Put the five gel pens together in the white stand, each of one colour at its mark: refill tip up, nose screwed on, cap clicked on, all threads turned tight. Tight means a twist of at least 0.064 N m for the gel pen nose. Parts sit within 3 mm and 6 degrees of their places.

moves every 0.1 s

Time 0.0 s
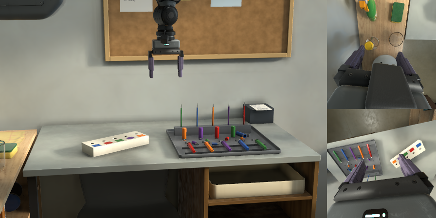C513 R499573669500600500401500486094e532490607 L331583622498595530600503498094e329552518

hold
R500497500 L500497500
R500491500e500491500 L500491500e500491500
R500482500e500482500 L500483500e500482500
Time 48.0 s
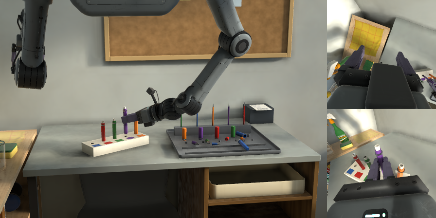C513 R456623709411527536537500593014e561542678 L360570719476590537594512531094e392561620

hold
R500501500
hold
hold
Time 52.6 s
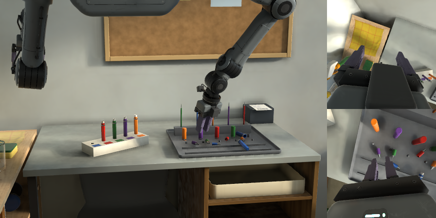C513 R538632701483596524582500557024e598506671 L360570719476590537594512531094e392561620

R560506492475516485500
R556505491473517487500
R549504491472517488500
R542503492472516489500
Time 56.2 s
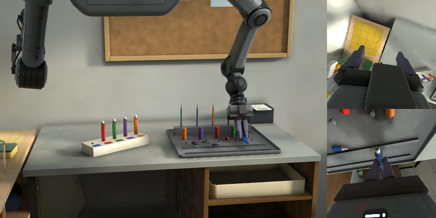C513 R575637694508589454599499517014e581516688 L360570719476590537594512531094e392561620

R485461501510493503500e535462486
R475458501513491503500
R464460499514490504500
R454463498514490505500
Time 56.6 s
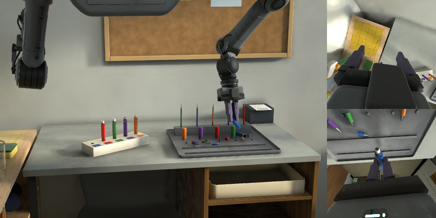C513 R562619694509596474595500530014e595501680 L360570719476590537594512531094e392561620

R447469498514490505500
R444474498514489506500
R441479498514489507500
R440482497513490507500
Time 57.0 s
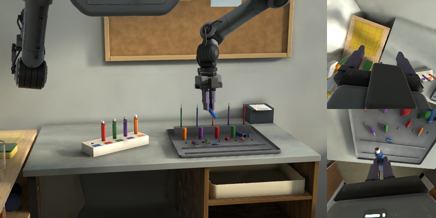C513 R541609693503600494590500543014e597498678 L360570719476590537594512531094e392561620

R439486497513490507500
R438489497513489508500e483512518
R438491497513489509500
R437492497513490509500
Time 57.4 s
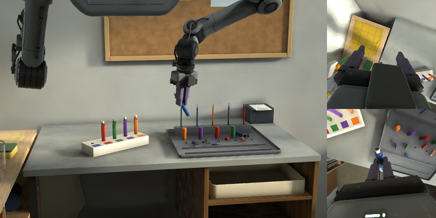C513 R511603692489598515581500559014e590504685 L360570719476590537594512531094e392561620

R436495496512490510500
R436497496512490510500
R437499496512490510500e474523511
R436501495511489511500e473521511
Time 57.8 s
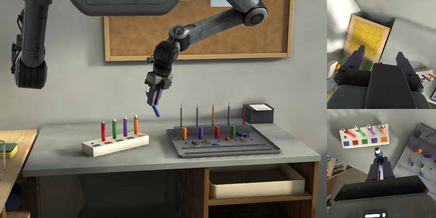C513 R482602689472591529571500570014e578514691 L360570719476590537594512531094e392561620

R436503496511489512500e469520511
R437506496510490512500e462519514
R438510496510490512500
R438513496510490513500
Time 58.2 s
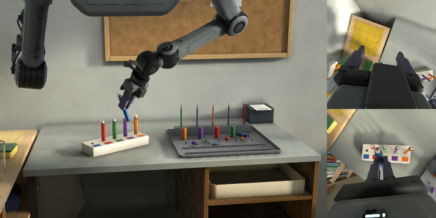C513 R455606687452580536560500580014e561523697 L360570719476590537594512531094e392561620

R441516495509489513500
R447520495509489513500e463528491
R456523497508490513500e475531481
R465525496507490513500e483529477
